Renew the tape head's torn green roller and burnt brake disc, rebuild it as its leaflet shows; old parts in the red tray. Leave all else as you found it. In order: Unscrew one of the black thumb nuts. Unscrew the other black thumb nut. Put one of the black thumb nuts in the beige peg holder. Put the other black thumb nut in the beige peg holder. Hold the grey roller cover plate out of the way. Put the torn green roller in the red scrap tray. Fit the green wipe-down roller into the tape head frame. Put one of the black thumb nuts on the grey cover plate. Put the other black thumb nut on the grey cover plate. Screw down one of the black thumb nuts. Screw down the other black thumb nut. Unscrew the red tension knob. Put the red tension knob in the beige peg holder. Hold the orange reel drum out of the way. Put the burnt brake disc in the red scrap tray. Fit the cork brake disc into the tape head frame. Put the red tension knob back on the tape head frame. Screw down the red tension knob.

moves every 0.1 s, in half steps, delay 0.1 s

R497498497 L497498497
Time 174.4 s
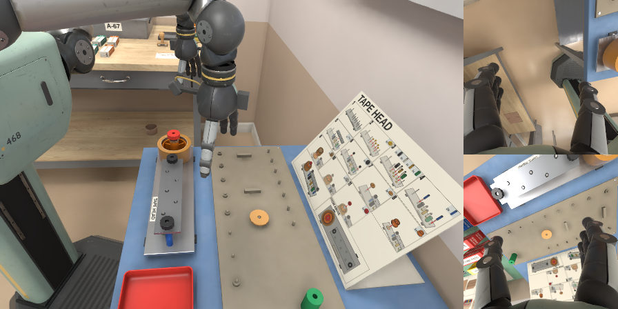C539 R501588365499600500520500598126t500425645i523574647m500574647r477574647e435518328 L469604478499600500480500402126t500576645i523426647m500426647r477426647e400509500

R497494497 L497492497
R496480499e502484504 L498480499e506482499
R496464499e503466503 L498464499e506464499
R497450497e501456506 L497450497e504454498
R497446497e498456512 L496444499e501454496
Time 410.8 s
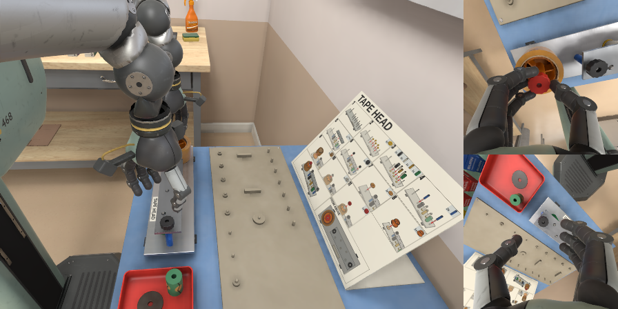C539 R478596337500600500420500560065t500458645i523541646m500541647r477541647e453505269 L468618418500600500482500402033t500523645i523488644m500473647r477486645e436509474

R497482500t500490500i500509500m500509500r500509500 L497486503t500500499i500498500m500499500r500498500
R497482500r500506500 L497472503t500500499i500498500m500499500r500498500
L495450509t500503499i500495500m500496500r500495500
L490432518t500507500i500487502m500493500r500488501e456468516
L487418535t500511500i500482502m500490499r500484501e439464525
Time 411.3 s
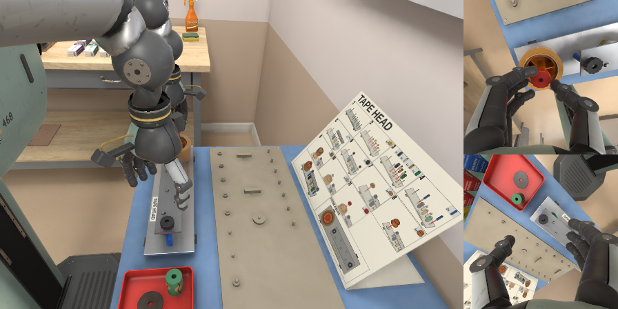C539 R478592337500600500420500560088t500446645i523552646m500552647r477552647e452503269 L467612419500600500483500402037t500526644i523485644m500471647r477483645e432506476

L482416550t500512500i500481502m500489499r500483501
L484430549t500513501i500483501m500488500r500484501
L487448538t500513501i500485501m500488500r500486501
L491472521t500513500i500486500m500488500r500487500
L496490505t500513500i500487500m500488500r500487500
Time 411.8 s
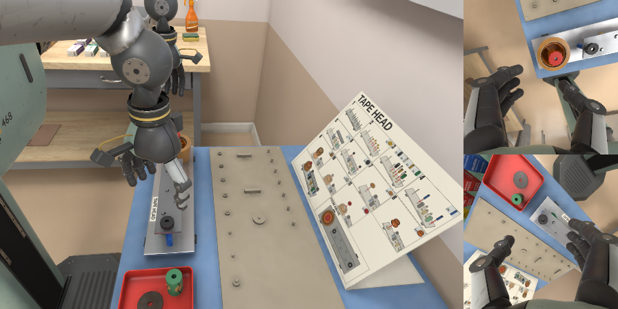C539 R477592338500600500420500560089t500446645i523552646m500552647r477553647e452503269 L464593430500600499483499401068t500541645i523461647m500456647r477461647e416500484

Lt500511500i500490500m500491500r500490500
Lt500507500m500495500
R497498500 Lm500499500r500497500
Lm500502500
hold
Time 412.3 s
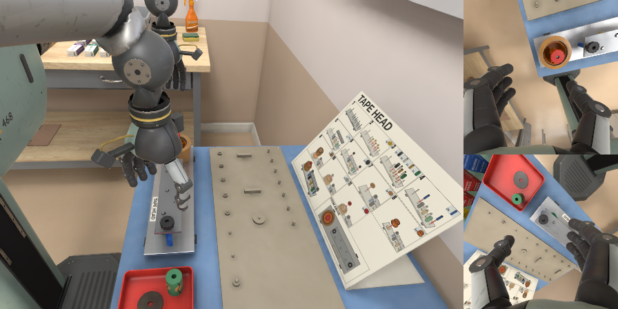C539 R478592337500600500420500560089t500446645i523552646m500552647r477553647e452503269 L464592430500600499483499401092t500554645i523448647m500444647r477448647e415500484

Lm500503500
hold
hold
hold
hold
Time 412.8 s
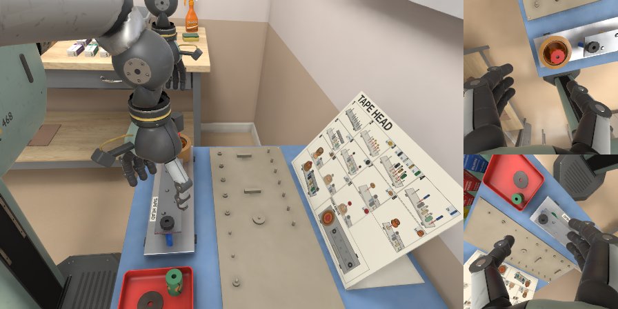C539 R478592338500600500420500560089t500446645i523552646m500552647r477553647e452503269 L464592430500600499483499401090t500554645i523448647m500447647r477448647e415500484

hold
hold
hold
hold
hold
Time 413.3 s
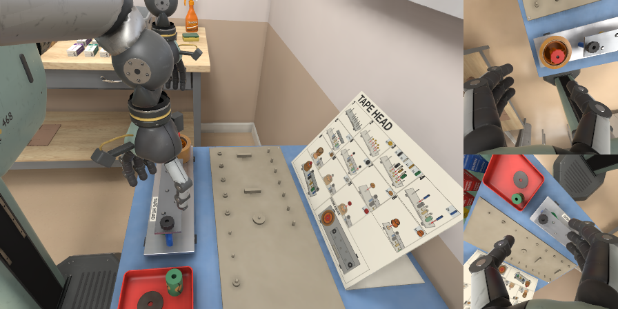C539 R478592338500600500420500560089t500446645i523552646m500552647r477553647e452503269 L464592430500600499483499401090t500554645i523448647m500447647r477448647e415500484

done
